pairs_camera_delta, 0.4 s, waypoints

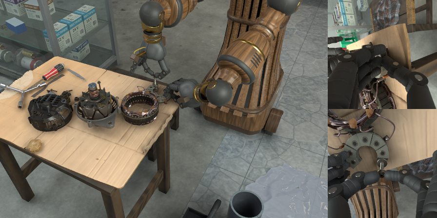R -34 -117 1129, 1 74 67, -78 -41 47, 6, tips 0 -14 129, 23 85 142, 0 11 131, -23 92 138. L 33 -52 1112, -54 -2 84, 36 90 25, 0, tips 0 7 144, 23 -4 145, 0 -7 147, -23 -8 147. Camera 1242, -2 -73 -68

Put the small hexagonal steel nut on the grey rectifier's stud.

R: position x=-1 y=+3 z=+2 grip=-6 thumb thumb_x=+0 thumb_y=+4 thumb_z=-2 index index_x=+0 index_y=+0 index_z=+0 middle middle_x=+0 middle_y=-5 middle_z=-3 ring ring_x=+0 ring_y=+0 ring_z=+0 | L: position x=+0 y=+0 z=+3 rotation rx=+0.1 ry=+0.2 rz=-0.2 thumb thumb_x=+0 thumb_y=-3 thumb_z=-2 index index_x=+0 index_y=+0 index_z=+0 middle middle_x=+0 middle_y=+3 middle_z=-1 ring ring_x=+0 ring_y=+5 ring_z=-1
